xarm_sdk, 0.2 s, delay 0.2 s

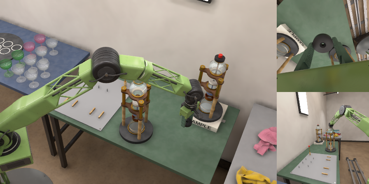R 1009 -266 221, 0 0 -100, -90 -43 0, 57. Base. Camera 293 -1223 1556, 29 66 -69, 93 -37 4
arm.set_servo_cartesian([1009.3, -266.3, 220.6, -179.9, -0.2, -64.7])
arm.set_gripper_position(463)
base.move(0.0, 0.0, 0.0)

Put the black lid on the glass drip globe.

arm.set_servo_cartesian([954.0, -209.4, 292.3, -180.1, 0.0, -64.6])
arm.set_gripper_position(416)
